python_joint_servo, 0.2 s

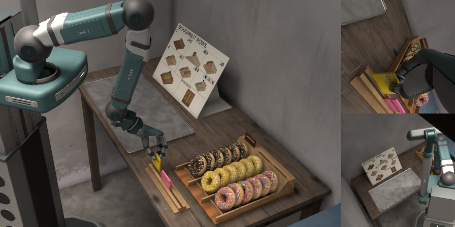R joints -17 66 134 -63 -37, 421 102 864, 30 -29 -91, 70 72 0, 0, tips 15 39 124, 21 54 125, 5 55 125. Torso joints 818. Base. Camera 836 -1046 1903, -25 78 -57, 95 31 1
arm.servo_j([-0.297, 1.150, 2.337, -1.106, -0.648])
arm.gripper.move(0.000)
arm.move_thumb(0.015, 0.039, 0.124)
arm.move_index(0.021, 0.054, 0.125)
arm.move_middle(0.005, 0.055, 0.125)
torso.move(0.818)
base.move(0.000, 0.000, 0.000)

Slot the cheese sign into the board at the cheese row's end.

arm.servo_j([-0.298, 1.031, 2.409, -1.050, -0.648])
arm.move_thumb(0.017, 0.054, 0.118)
arm.move_index(0.020, 0.044, 0.121)
arm.move_middle(0.005, 0.049, 0.123)
base.move(0.000, 0.000, 0.001)
